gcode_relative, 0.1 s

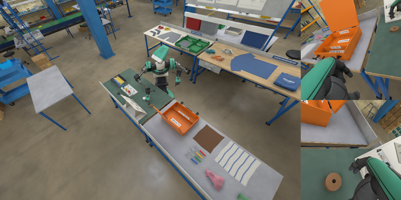R 671 -248 91, -1 0 -100, 99 -15 -1, 74, tips 15 2 124, 24 92 125, 7 91 125, -10 41 66, -21 39 59. L 450 203 183, 6 -19 -98, -98 19 -9, 23, tips 15 -21 124, 15 -73 125, 6 -43 74, -10 -40 66, -21 -39 60. Base. Camera 1903 -119 1656, -63 -6 -78, 5 99 -12

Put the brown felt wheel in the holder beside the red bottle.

T1 G91 G1 X3.6 Y4.0 Z-4.1 A0.0 B0.2 C0.7 S74.6
T2 G91 G1 X0.0 Y0.0 Z0.0 A0.0 B0.0 C0.0 S22.4
